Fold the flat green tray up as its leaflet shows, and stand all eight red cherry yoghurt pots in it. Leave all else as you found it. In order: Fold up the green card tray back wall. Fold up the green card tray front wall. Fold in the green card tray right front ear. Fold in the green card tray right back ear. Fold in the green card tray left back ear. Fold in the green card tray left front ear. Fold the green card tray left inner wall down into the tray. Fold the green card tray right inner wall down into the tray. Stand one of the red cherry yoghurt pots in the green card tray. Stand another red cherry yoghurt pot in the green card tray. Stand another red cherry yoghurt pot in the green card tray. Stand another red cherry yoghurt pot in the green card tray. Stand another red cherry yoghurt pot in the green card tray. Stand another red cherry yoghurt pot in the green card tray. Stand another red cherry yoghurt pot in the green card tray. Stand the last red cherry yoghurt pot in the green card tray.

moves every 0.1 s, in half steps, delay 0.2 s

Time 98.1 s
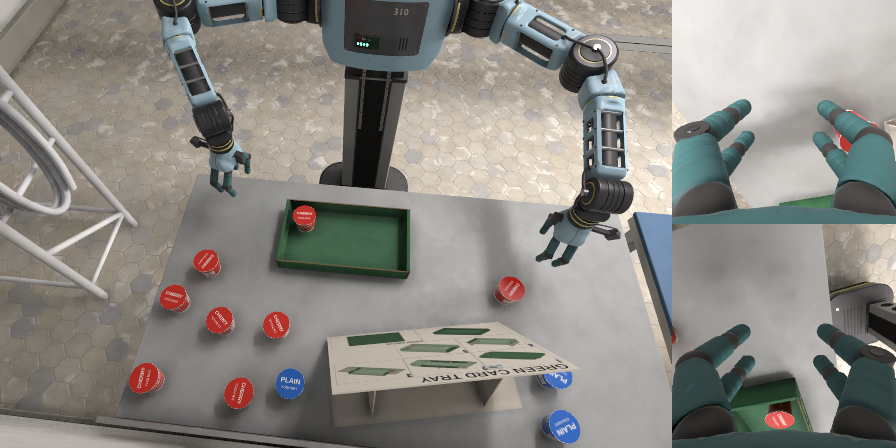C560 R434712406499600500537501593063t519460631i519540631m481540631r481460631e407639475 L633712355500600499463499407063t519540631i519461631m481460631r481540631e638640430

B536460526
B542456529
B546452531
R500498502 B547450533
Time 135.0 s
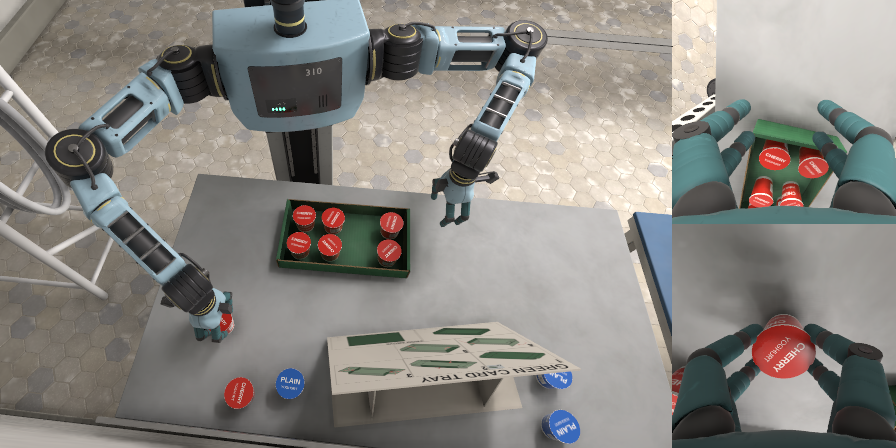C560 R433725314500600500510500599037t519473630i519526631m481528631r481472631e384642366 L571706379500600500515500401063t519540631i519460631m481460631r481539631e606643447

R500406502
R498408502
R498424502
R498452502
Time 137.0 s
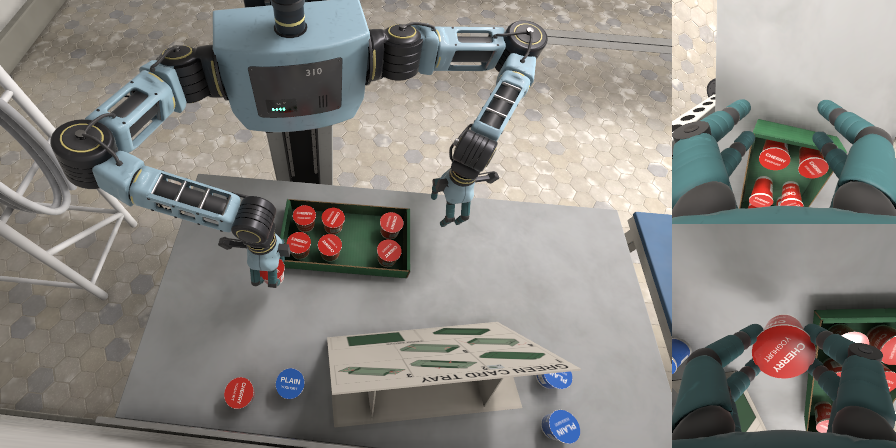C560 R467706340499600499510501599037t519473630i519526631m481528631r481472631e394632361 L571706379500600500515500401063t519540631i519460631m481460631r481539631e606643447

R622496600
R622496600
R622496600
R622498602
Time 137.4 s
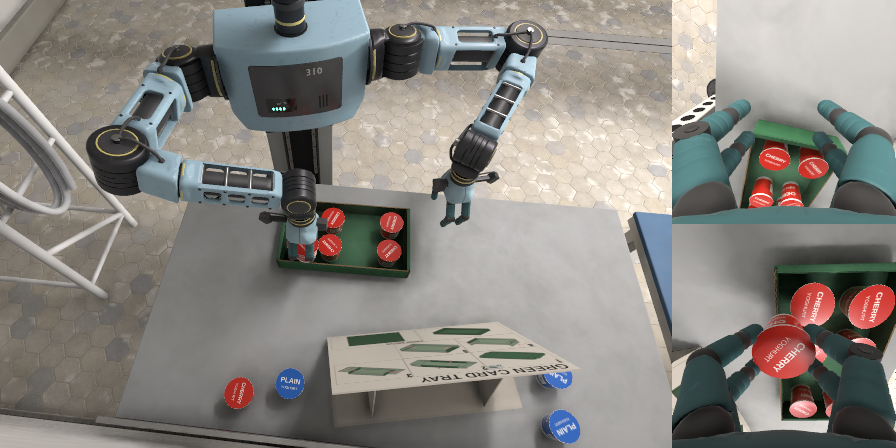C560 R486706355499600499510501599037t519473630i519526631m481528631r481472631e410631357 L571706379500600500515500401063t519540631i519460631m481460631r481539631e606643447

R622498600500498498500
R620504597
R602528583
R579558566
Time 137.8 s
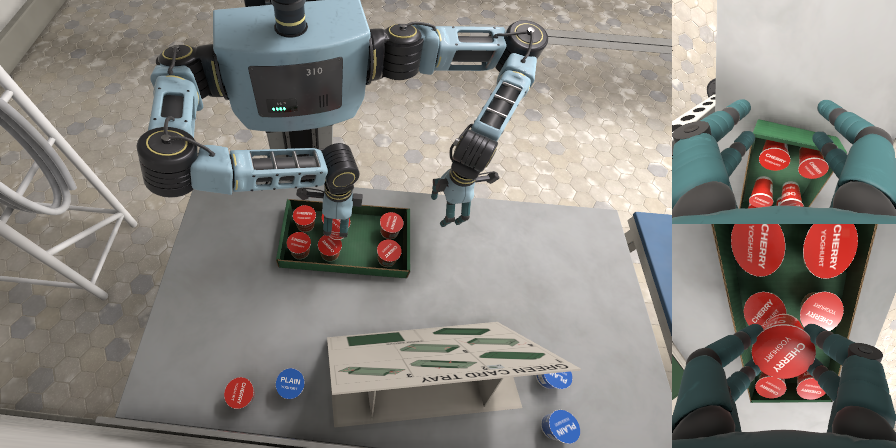C560 R505706370499600500510501599037t519473630i519526631m481528631r481472631e430631357 L571706379500600500515500401063t519540631i519460631m481460631r481539631e606643447

R546582542
R521588521
R506578506
R500562502t500504500i500494499m500493499r500507499
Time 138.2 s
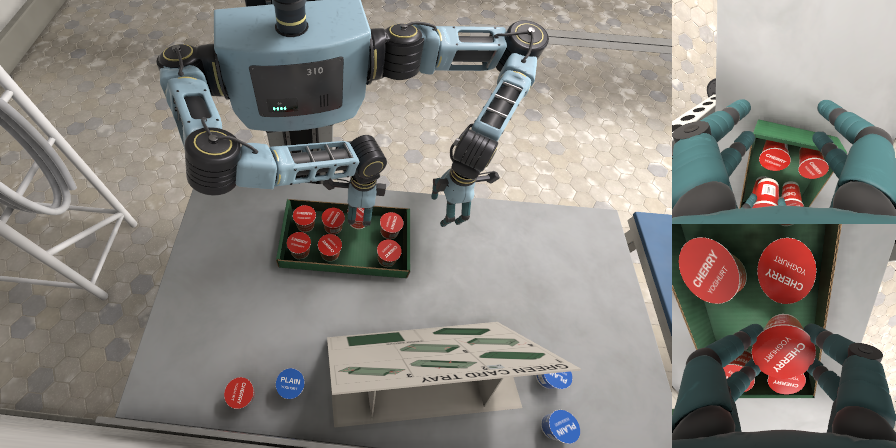C560 R517714380499600500510500600037t519473630i519526631m481528631r481472631e446636360 L571706379500600500515500401063t519540631i519460631m481460631r481539631e606643447

R498540502t500501500i500498500m500498500r500502500
Rt500499500i500501500m500501500r500499500
Rt500497500i500503500m500503500r500497500
Rt500495500i500505500m500505500r500495500
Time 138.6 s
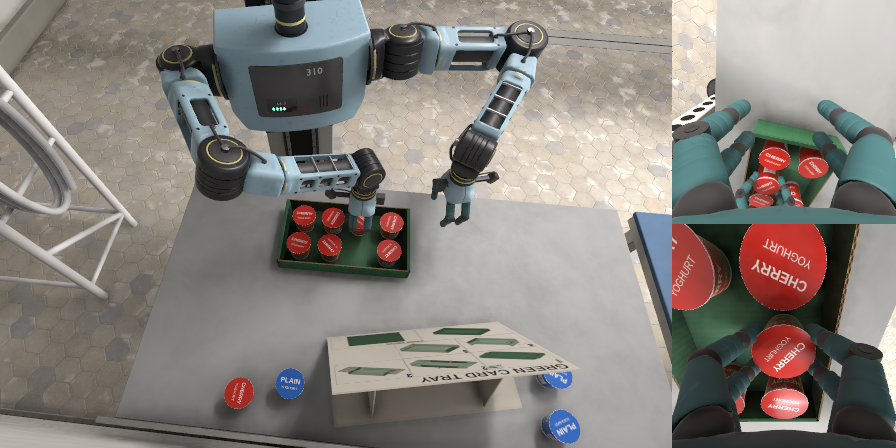C560 R518724381500600500510500600038t519473631i519527631m481528631r481471631e449642361 L571706379500600500515500401063t519540631i519460631m481460631r481539631e606643447

Rt500491500i500510500m500509500r500491500
Ri500508500m500507500r500493500
Rt500496500m500504500r500496500
Ri500502500
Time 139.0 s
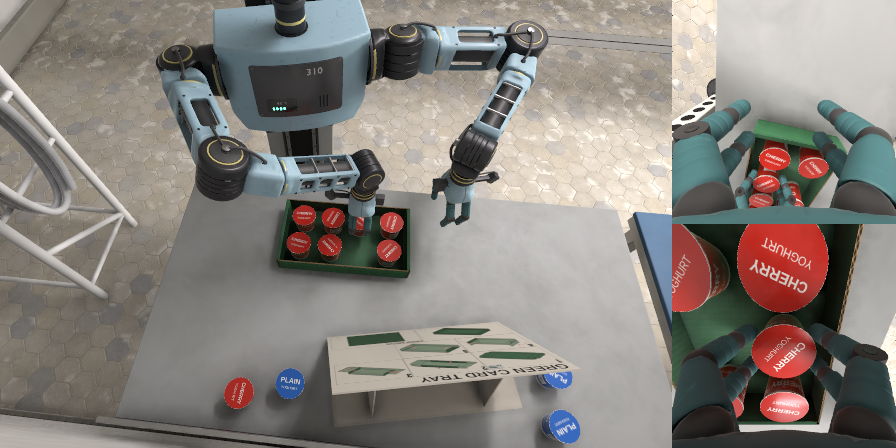C560 R518724381500600500509500600052t519466631i519534631m481535631r481465631e449642361 L571706379500600500515500401063t519540631i519460631m481460631r481539631e606643447

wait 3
R498480502
R496458498t499495500i500505500m500505500r500495500
R489430487500502498500
R477418469498506498500
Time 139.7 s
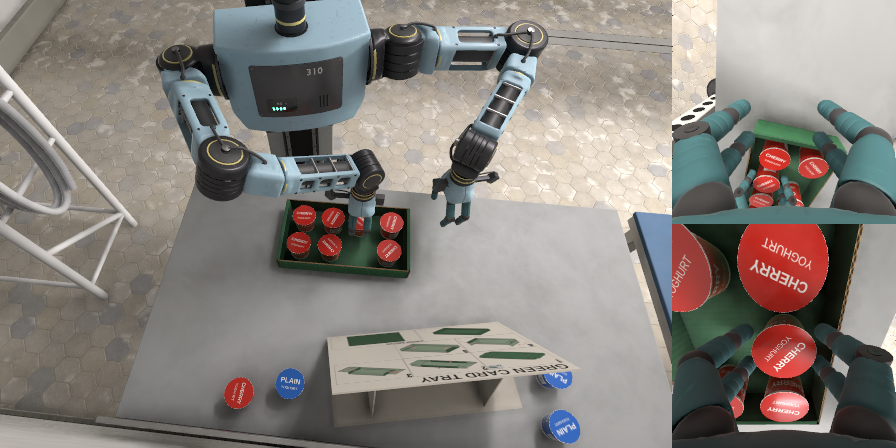C560 R518724381500600500510500600057t519463631i519537631m481537631r481463631e449642361 L571706379500600500515500401063t519540631i519460631m481460631r481539631e606643447

R457432440498514494500e437454481
R438456409496520492500e417464478
R423480388494524490500m500501500e399478477
R415494378494526490500
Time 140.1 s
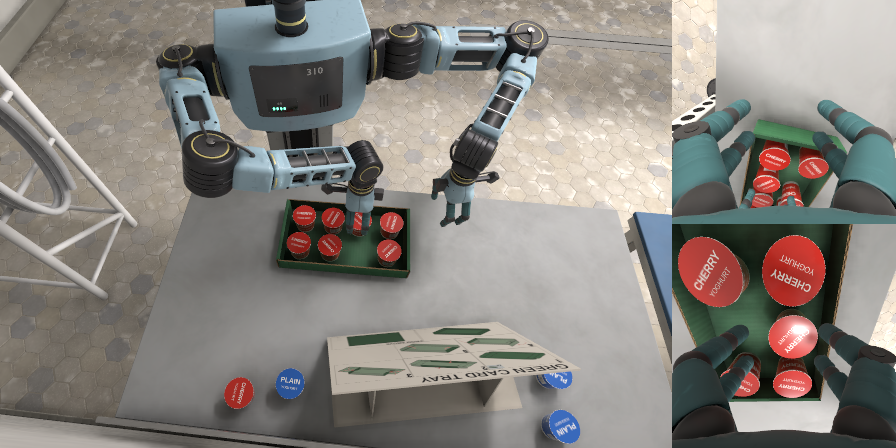C560 R516715378501600499511501599066t518459631i519541631m481541631r481459631e443636359 L571706379499600500515500401063t519540631i519460631m481460631r481539631e606643447

R414500376494528490500
R414502376494528490500
R416502376492528490500
R414502376492528492500
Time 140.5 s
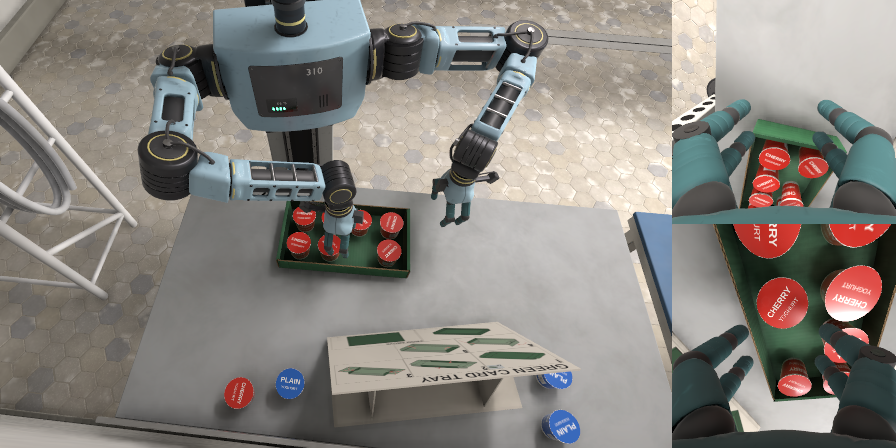C560 R505711361506600497524502597067t518458631i519541631m481542631r481458631e427633356 L571706379499600500515500401063t519540631i519460631m481460631r481539631e606643447

R414500376492528492500
R414500376492528490500
R414500376492528490500
R414502376492526490500
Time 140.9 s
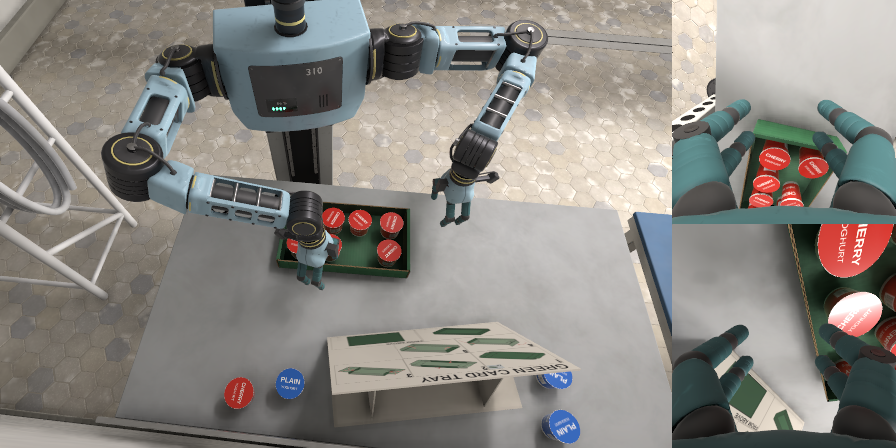C560 R491711339511599492540503592067t518458631i519541631m481542631r481458631e413634356 L571706379499600500515500401063t519540631i519460631m481460631r481539631e606643447

R414502376492526490500
R416502376492526490500
R414502376492528490500
R416500374492528490500
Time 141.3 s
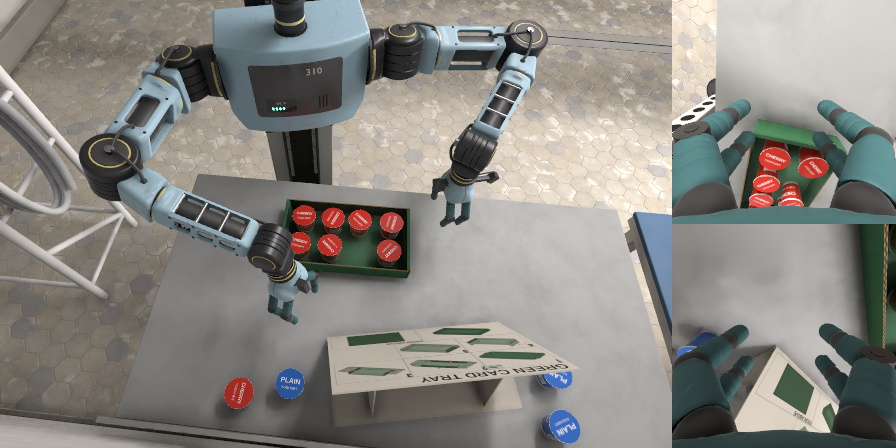C560 R478712319515598487553503585067t518458631i519541631m481542631r481458631e403637358 L571706379500600500515500401063t519540631i519460631m481460631r481539631e606643447

R414502376492528490500
R416500376492528490500
R417502378492528490500
R421500384492526490500
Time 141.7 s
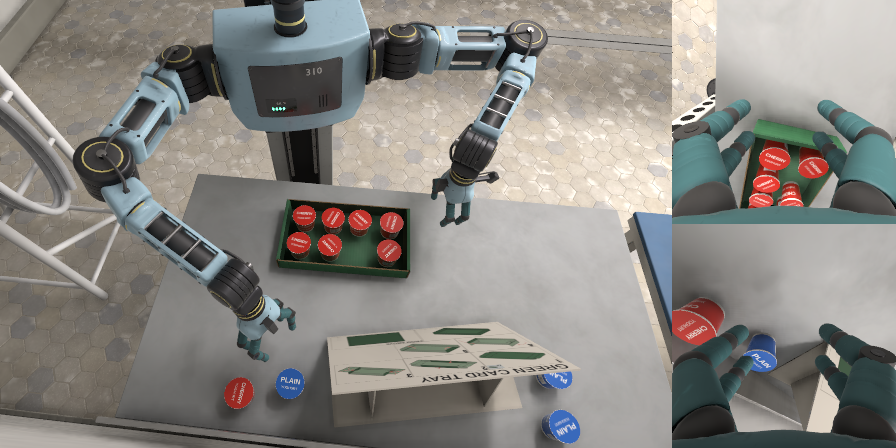C560 R466712299519597482565502576067t518458631i519541631m481542631r481458631e399640359 L571706379500600500515500401063t519540631i519460631m481460631r481539631e606643447

R432502403492522492500
R447500424494518494500
R468498453
hold
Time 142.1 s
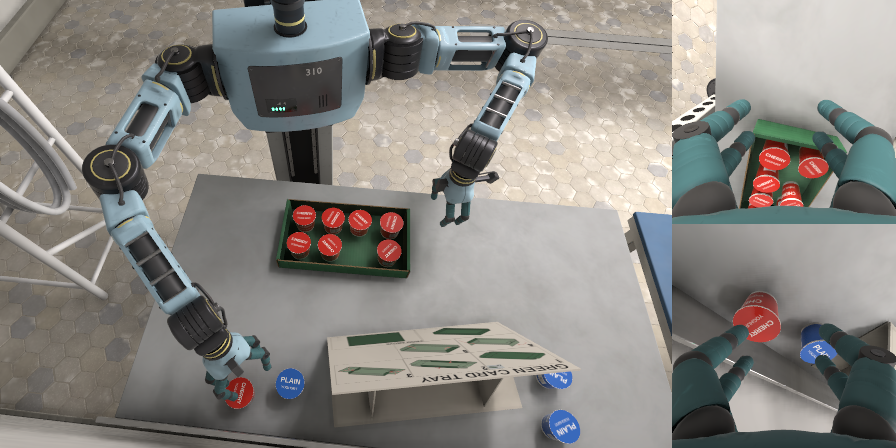C560 R453712280521595476575500566067t518458631i519541631m481542631r481458631e402644358 L571706379500600500515500401063t519540631i519460631m481460631r481539631e606643447

hold
hold
hold
hold
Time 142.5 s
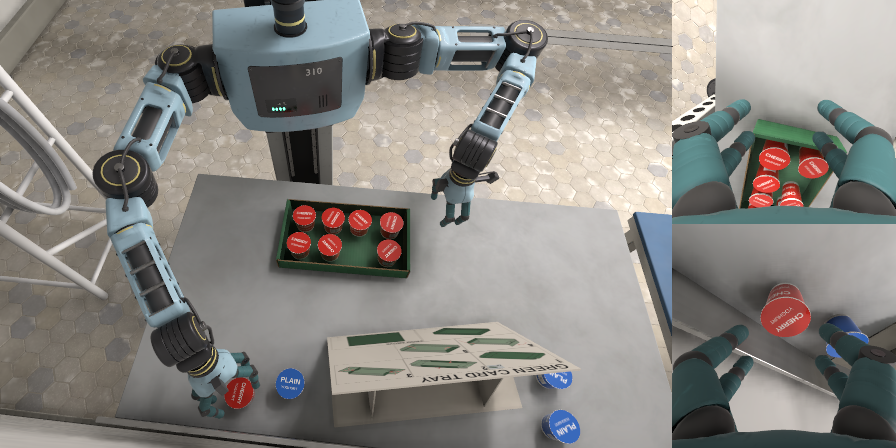C560 R449712274521594474578500563067t518458631i519541631m481542631r481458631e405646357 L571706379500600500515500401063t519540631i519460631m481460631r481539631e606643447

hold
hold
R500498502
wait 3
R498516506
R498532508
R498552510
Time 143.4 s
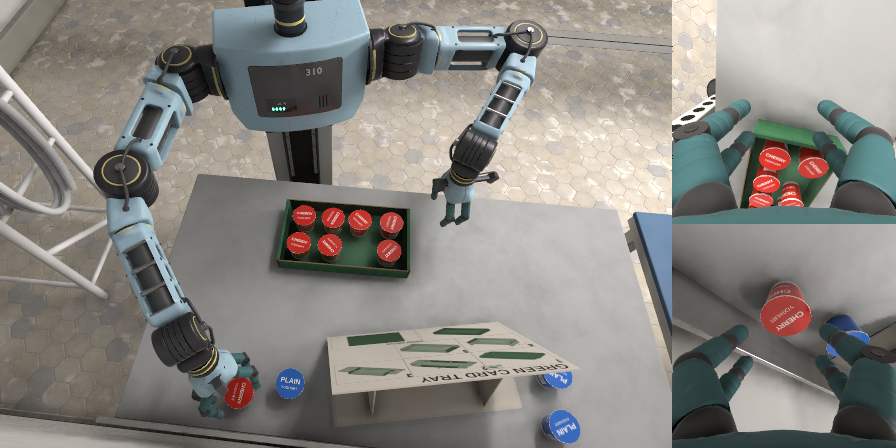C560 R450712274521594474578500563067t518458631i519541631m481542631r481458631e406646357 L571706379500600500515500401063t519540631i519460631m481460631r481539631e606643447

R498562508t500504500i500496500m500495500r500505500
R498564506i500494500m500494500
R498558504i500496500m500496500r500504500
R498540504t500504500i500495500m500495500r500505500
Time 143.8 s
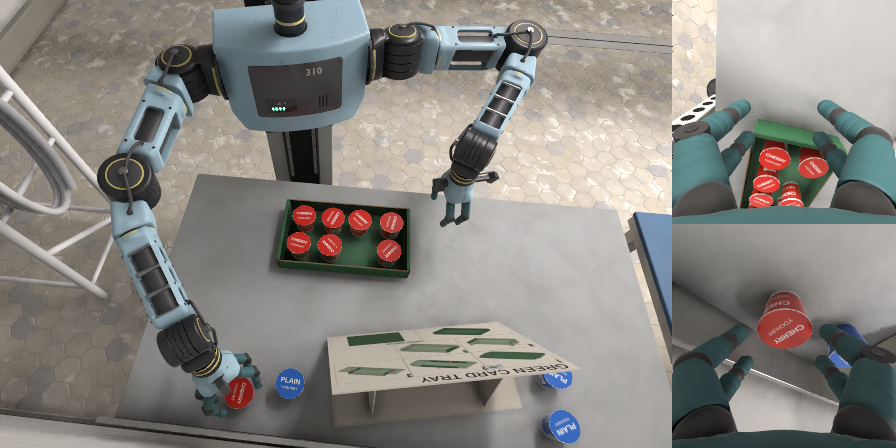C560 R449719275521594474578500563066t518459631i519541631m481541631r481459631e406649357 L571706379500600500515500401063t519540631i519460631m481460631r481539631e606643447

Rt500501500i500499500m500499500r500501500
hold
Rt500505500i500495500m500495500r500505500
hold
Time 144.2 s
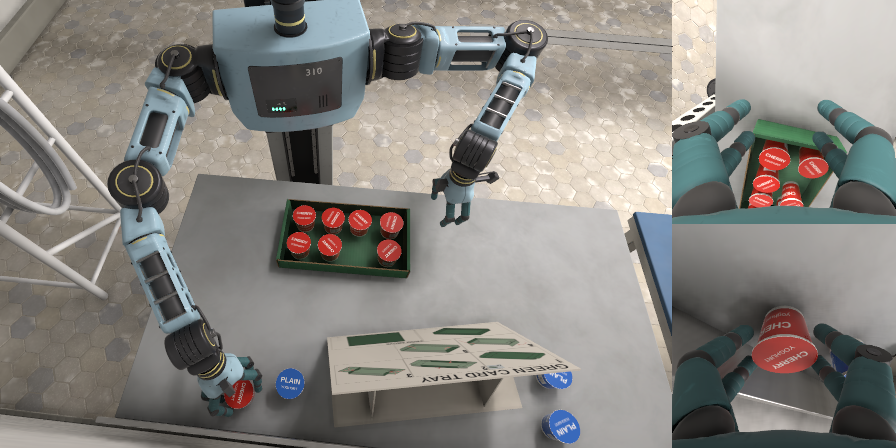C560 R449726275521594474578500563056t518464631i519536631m481536631r481464631e408653357 L571706379500600500515500401063t519540631i519460631m481460631r481539631e606643447

Ri500495500m500495500
Rt500505500i500495500m500495500r500505500
Rt500505500i500495500m500495500r500505500
Ri500495500m500499500r500505500
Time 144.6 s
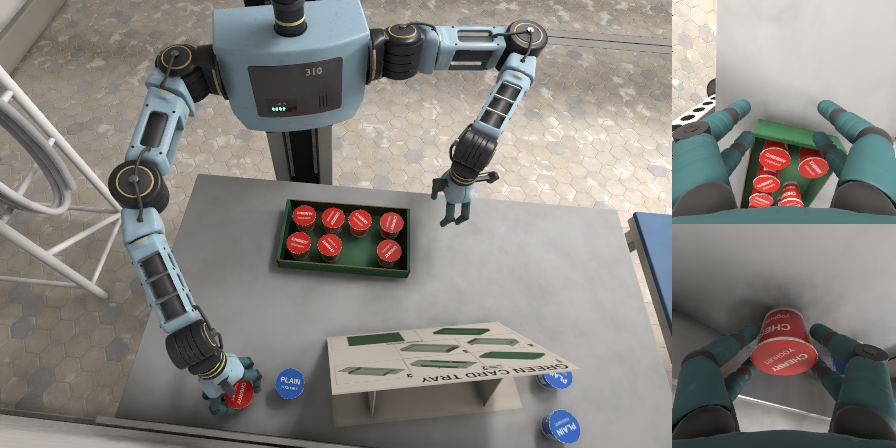C560 R449727275521594474578500563048t518468631i519532631m481532631r481468631e408653357 L571706379500600500515500401063t519540631i519460631m481460631r481539631e606643447

Rt500499500i500495500r500499500
Rt500502500i500496499m500495499r500504499
Rt500505499i500492498m500489498r500509498
Rt500507499i500491498m500488498r500513498
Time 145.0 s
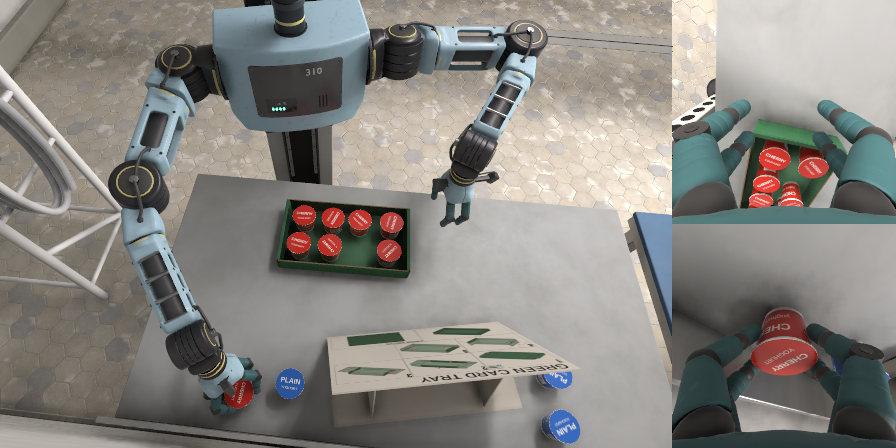C560 R449727275521594474578500563041t518471631i519528631m481531631r481470631e408653357 L571706379500600500515500401063t519540631i519460631m481460631r481539631e606643447

R498494502m500491498r500511498
R498478502t500506499i500491498
R498454502r500508498
R500424502
